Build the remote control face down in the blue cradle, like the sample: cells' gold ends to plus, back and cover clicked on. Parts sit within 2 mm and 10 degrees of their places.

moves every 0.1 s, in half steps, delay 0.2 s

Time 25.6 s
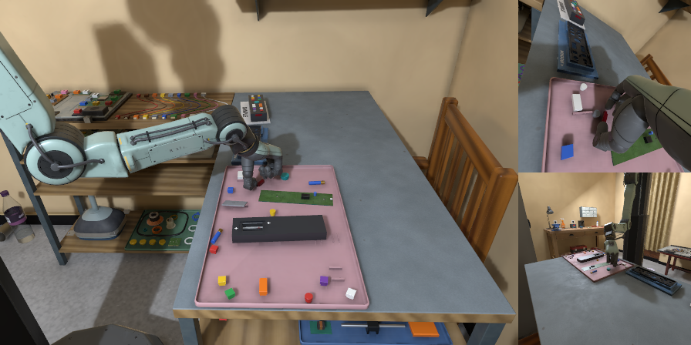C532 R499634460501600501564498577016t522531629i523581631m508552590r486548580e403575402

Rt501500499i501498499m500500498r500500498
R500498500m500500496r500500496
R499484503500502500500t500502499i500497499
R498468507502506499500m500500496r500500496
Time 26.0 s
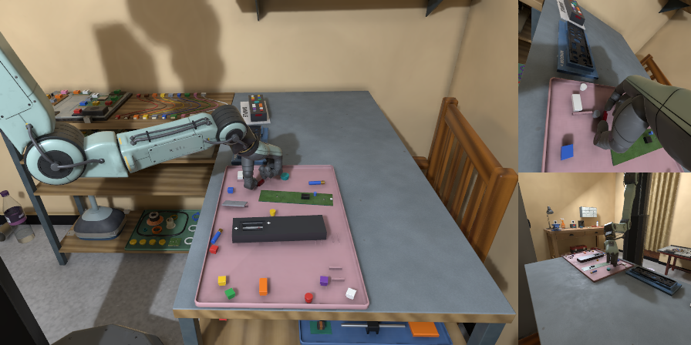C532 R499634460501600501564498577014t522532629i523578631m508552589r486548580e403575402

R495454523504518499500m500500497r500501497
R490448539503530497500m500500497
R487462549502536495500t500501499
R488484551504540494500
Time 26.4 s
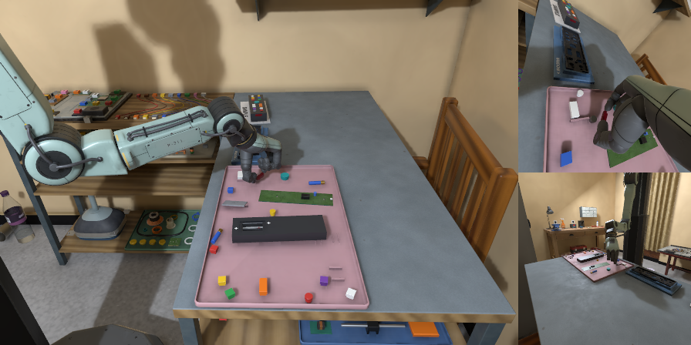C532 R499628463502600503569497572013t522533629i523578631m508552584r486549575e401575402

R488498553504542494500
R488500553502542495500
R487500553502540495500
R487500553502540495500
